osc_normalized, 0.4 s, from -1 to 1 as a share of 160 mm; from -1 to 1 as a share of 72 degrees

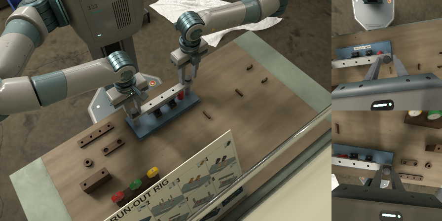R 463 -75 136, 0 1 -100, 16 -99 -1, 28. L 425 172 141, 0 0 -100, -15 99 0, 46. Base. Camera 959 -162 977, -46 20 -87, 45 89 -4

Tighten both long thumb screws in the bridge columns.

[-0.001, -0.001, -0.003, 0.000, 0.001, -0.045, 0.71, -0.002, 0.001, 0.000, 0.000, 0.000, 0.000, 0.29, 0.000, 0.000, 0.000]
